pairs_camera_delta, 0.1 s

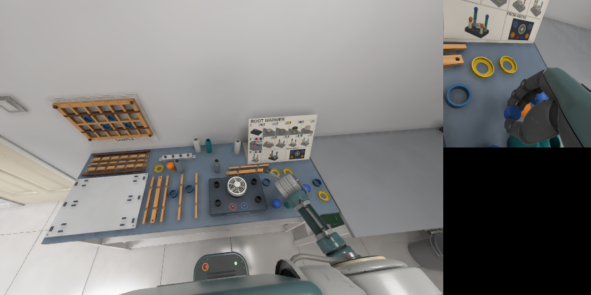R 318 201 771, 1 62 79, 70 -57 44, 17, tips 15 30 124, 24 61 126, 7 62 125, -10 42 56, -22 41 51. Base. Camera 838, 0 -62 -78

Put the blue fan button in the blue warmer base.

position x=-50 y=+14 z=-18 rotation rx=-0.1 ry=-1.9 rz=-2.3 grip=-15 thumb thumb_x=+1 thumb_y=+9 thumb_z=-2 index index_x=-1 index_y=-5 index_z=-1 middle middle_x=+0 middle_y=-4 middle_z=-2 ring ring_x=+0 ring_y=+0 ring_z=+0 little little_x=+1 little_y=+0 little_z=+1 | base forward=+0 left=+0 turn_left=+0.0
